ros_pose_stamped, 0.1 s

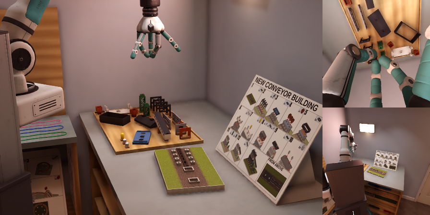R 628 -140 298, -1 0 -100, 35 94 -1, 8, tips 0 -11 145, 110 -36 131, 8 10 145, -8 10 145, -110 -36 131. Base. Camera -912 -1141 661, 81 50 -30, 52 -85 -2
pose: {position: {x: 0.6277, y: -0.1397, z: 0.2976}, orientation: {x: -0.177, y: -0.984, z: 0.001, w: 0.006}}
gripper: {position: 0.0078}
thumb: {thumb_x: 0.0000, thumb_y: -0.0113, thumb_z: 0.1447}
index: {index_x: 0.1103, index_y: -0.0359, index_z: 0.1314}
middle: {middle_x: 0.0075, middle_y: 0.0096, middle_z: 0.1450}
ring: {ring_x: -0.0075, ring_y: 0.0096, ring_z: 0.1450}
little: {little_x: -0.1103, little_y: -0.0359, little_z: 0.1314}
base: {forward: 0.0000, left: 0.0000, turn_left: 0.000}

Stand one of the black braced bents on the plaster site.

pose: {position: {x: 0.6722, y: -0.1212, z: 0.2497}, orientation: {x: -0.228, y: -0.974, z: 0.001, w: 0.002}}
gripper: {position: 0.0143}
thumb: {thumb_x: 0.0000, thumb_y: -0.0149, thumb_z: 0.1467}
index: {index_x: 0.1133, index_y: -0.0368, index_z: 0.1285}
middle: {middle_x: 0.0089, middle_y: 0.0125, middle_z: 0.1466}
ring: {ring_x: -0.0089, ring_y: 0.0125, ring_z: 0.1466}
little: {little_x: -0.1133, little_y: -0.0368, little_z: 0.1285}
base: {forward: 0.0001, left: 0.0000, turn_left: 0.000}
